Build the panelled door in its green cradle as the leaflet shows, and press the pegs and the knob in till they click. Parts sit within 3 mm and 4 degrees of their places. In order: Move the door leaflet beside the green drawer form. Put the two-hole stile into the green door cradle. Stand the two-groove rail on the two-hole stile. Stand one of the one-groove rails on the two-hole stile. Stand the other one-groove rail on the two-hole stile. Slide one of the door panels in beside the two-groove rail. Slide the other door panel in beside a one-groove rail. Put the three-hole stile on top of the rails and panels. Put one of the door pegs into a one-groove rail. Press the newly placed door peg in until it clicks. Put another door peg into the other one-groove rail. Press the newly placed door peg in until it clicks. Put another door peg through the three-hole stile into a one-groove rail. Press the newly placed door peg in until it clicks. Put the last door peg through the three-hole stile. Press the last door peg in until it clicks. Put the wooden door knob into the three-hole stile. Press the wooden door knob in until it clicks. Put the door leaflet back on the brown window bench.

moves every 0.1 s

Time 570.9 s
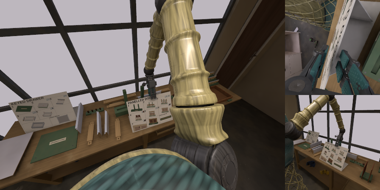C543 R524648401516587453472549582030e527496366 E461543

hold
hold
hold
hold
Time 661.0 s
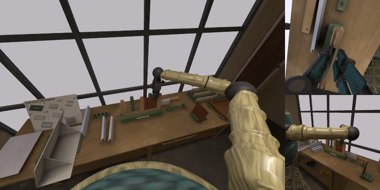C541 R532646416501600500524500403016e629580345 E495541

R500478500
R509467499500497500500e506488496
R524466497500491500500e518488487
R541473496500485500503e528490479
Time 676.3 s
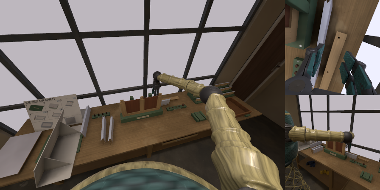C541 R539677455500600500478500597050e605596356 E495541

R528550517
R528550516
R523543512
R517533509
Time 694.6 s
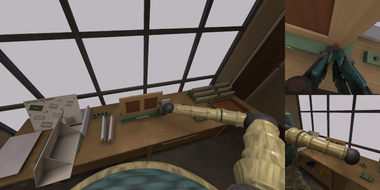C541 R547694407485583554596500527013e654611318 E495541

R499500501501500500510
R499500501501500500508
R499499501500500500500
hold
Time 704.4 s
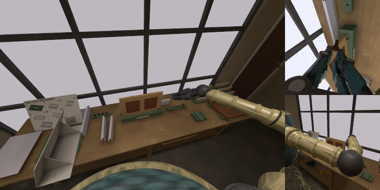C541 R572641403444569546481544412013e678593282 E495541

R466489471509480483500
R463495472509480483500e494504514
R460501473510480482500e492508518
R459506474509481483500e489509523
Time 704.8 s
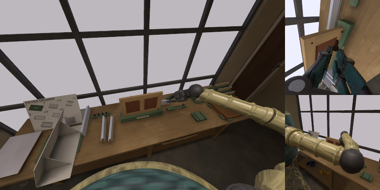C541 R556639391451577542520556420013e676594287 E495541

R457510476509481483500e486510528
R456514478509481483500e481514533
R454517479510481483500
R452521480510481483500
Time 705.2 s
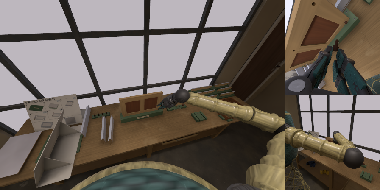C541 R537646381460582540555557439013e668600301 E495541

R451523482509482483500
R449527483509481483500e462522546
R449528487509482484500e458524545
R449530488509482484500e453523545
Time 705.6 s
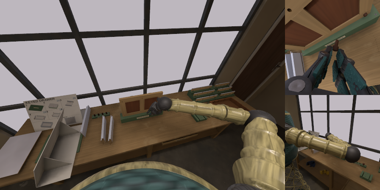C541 R515658375470585542582546466013e652608320 E495541

R450531490509483484500e450520543
R450532492509484485500e446518541
R450532496508484486500e445518537
R450532499507484486500
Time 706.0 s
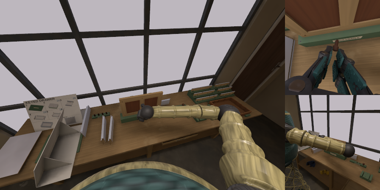C541 R494673372478586547596528493013e629617338 E495541

R451532502507485487500
R451533505508485487500
R451533509507486488500
R453532512506487489500e444510519
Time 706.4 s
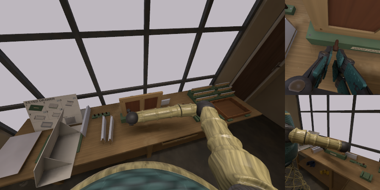C541 R472687376484584552598508516013e603621351 E495541

R461526513505490491500e454509513
R471520512504493494500
R485510508502496497500
R496503503
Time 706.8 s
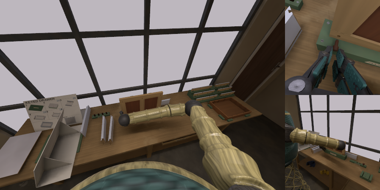C541 R462694380487583554597499526013e588624355 E495541

hold
hold
hold
hold
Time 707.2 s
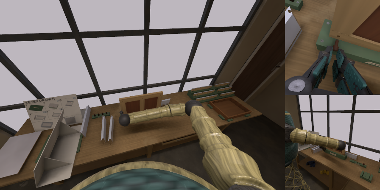C541 R462694380486583554597499526013e588623355 E495541

R499499501
R499499503499501500500
R498499505
R498498505499501500500
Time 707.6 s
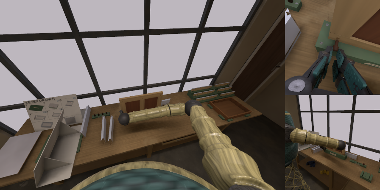C541 R462694381487583554597499525013e587623355 E495541

R498499505
R498500505
R498500506
R498499506
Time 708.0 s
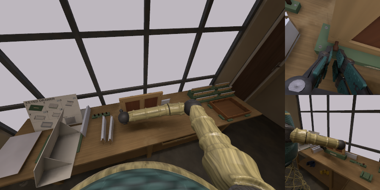C541 R461694384487584553597500524013e586623356 E495541

R498500506
R499500506
hold
R500500502
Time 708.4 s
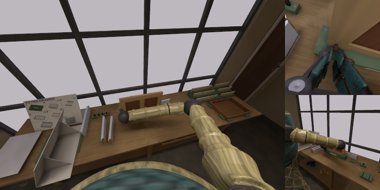C541 R460694385487584553597500524013e586622356 E495541

hold
hold
R499500502500500500510
R499500502500500500508
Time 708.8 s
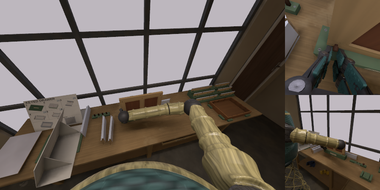C541 R460694385487584553597500524021e586622356 E495541

R500500501
hold
R502500496
R503501489
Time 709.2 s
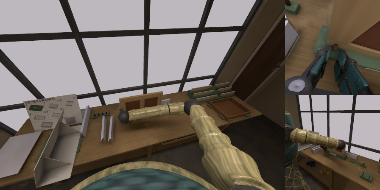C541 R461694384487584553597500524021e586622356 E495541

R503502488501499500479
hold
hold
R499499500
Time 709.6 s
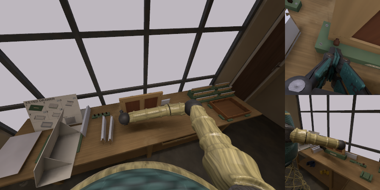C541 R461694382486583554597500525000e587623355 E495541

R499499501
R499499503
R499500504
R498500505
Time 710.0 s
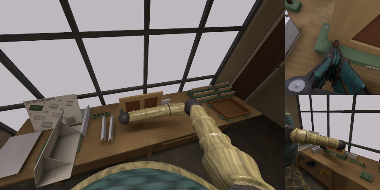C541 R461694383486583553597500525000e587622355 E495541

R498499506
R498499508
R498500509
R498500510
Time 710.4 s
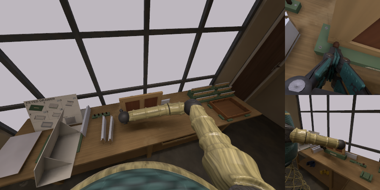C541 R461694385487584553597500525000e586622356 E495541

R498500510
hold
R499500504
R500500500
R501500496
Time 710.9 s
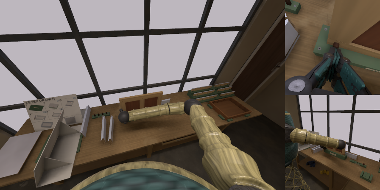C541 R461694385487584553597500525000e586622356 E495541

R502500493
R502500492
hold
hold
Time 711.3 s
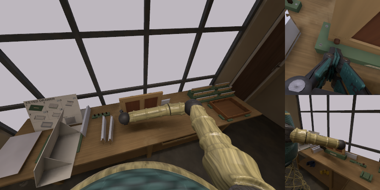C541 R461694382486583554597500525000e587622356 E495541

hold
R505493488e507501498
R513484477499498499500e515495498
R527475476498493496500e526480499
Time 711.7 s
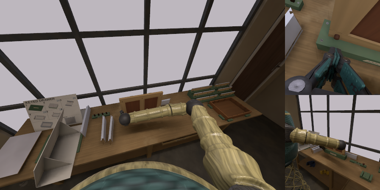C541 R464691377486584553596499526000e590622355 E495541

R540470481498489492500e537470498
R548469487497487490500
R551471492497486488510
R553473497496484487506
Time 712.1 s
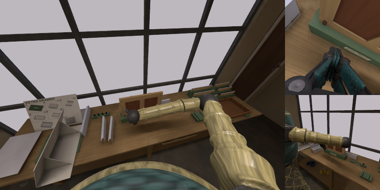C541 R483678371489587548589488544002e607606353 E495541

R555477501495482486508e546457486
R557480507495481485500e545461482
R557484512496481485510e542463480
R556486516496480485500e537465479
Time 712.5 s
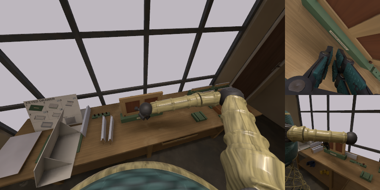C541 R507670374495591541570474567012e626590346 E495541

R556489519495480484505e533469479
R556492522495480484500e529474479
R556495524495480484504
R554498527495480484500
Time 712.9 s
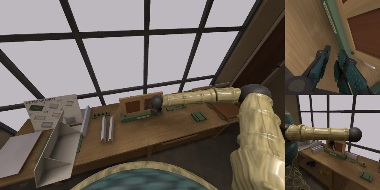C541 R531667383505594535539466586022e640578337 E495541

R552500528496479484505e516486485
R551502530496479484500e515489486
R551505531496480484504e510490490
R549507533496480484500e506490494
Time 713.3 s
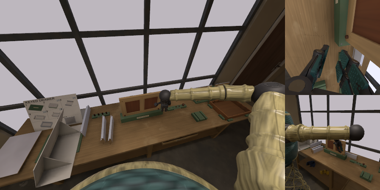C541 R554667396517593532503467594031e647572331 E495541

R547510534496479484505e504493496
R545514534496480484500e501497499
R545516534496480483503e498499502
R543518535497480484500
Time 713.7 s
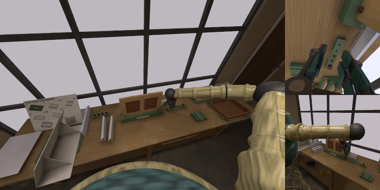C541 R574673411529590533467477592039e647570330 E495541

R541522536497480485500
R538526536497480485500
R534530534497481485500
R526529528497484488500e487511512
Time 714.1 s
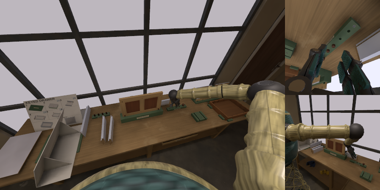C541 R592684426538585538439493579039e643572334 E495541

R517524520498488491500e490512510
R509514510500494495500
R501503503501498498500
hold
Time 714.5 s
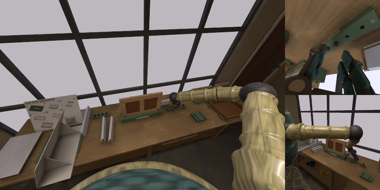C541 R597692432541582540430500571039e640576337 E495541

hold
R499500500
hold
R503508504500500500487
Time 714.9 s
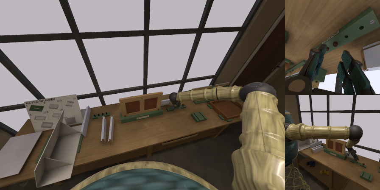C541 R597692432541582540430500571039e640576337 E495541

R510522513501500501500
R512526515
R508518509
R503507504
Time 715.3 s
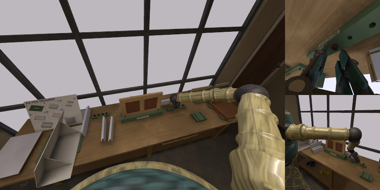C541 R601701436540582541430499571026e637581338 E495541

hold
hold
R500499499500500500474
R500500500
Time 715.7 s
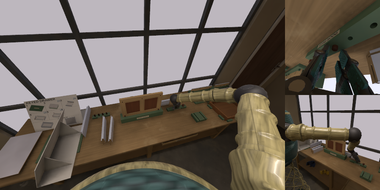C541 R601701437540582541430499571026e638581339 E495541

hold
hold
hold
hold
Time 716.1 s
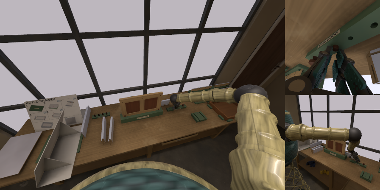C541 R601701437540582541430499571013e638581339 E495541

R500495500
R500490500
R499485499
R498481499e507493495
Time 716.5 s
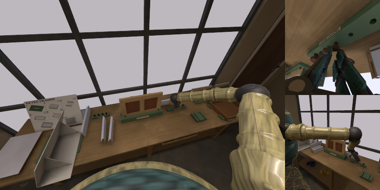C541 R601698437540582541430499571013e638579338 E495541

R498473501500501501500
R498464503501503502500
R495452504502505505500
R491443504502508509500e513478487
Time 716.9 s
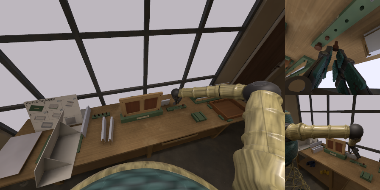C541 R600683438538583541433495574013e642572334 E495541

R487439501502510511500e514479485
R482441498503512513500e513480485
R476444494504513515500e512483486
R471446490504515516500e511485487
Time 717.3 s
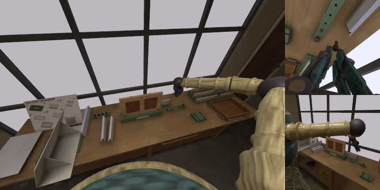C541 R593657437528587539449479583013e648563328 E495541

R465450484504516518500e510489488
R461455481505517519500
R457460478505518520500
R455464476505518520500
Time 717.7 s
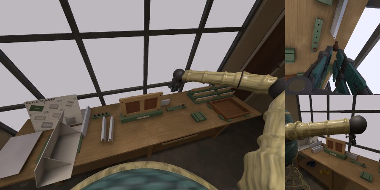C541 R577637429514590541479462590013e652559323 E495541

R452471473505518520500
R449475471506518521500e504500495
R448479471506518521500e501504499
R447483470505519521500e499504502
